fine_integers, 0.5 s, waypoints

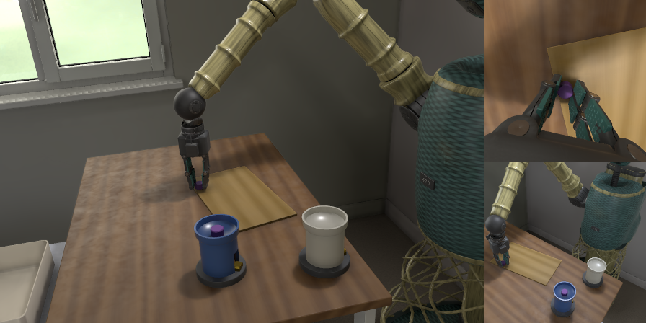R 769 -256 874, 0 0 -100, -96 29 0, 26. Camera 860 928 1451, -17 -90 -41, -97 21 -7
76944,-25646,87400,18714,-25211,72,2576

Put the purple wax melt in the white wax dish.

71076,-13943,94552,18714,-25219,76,2462
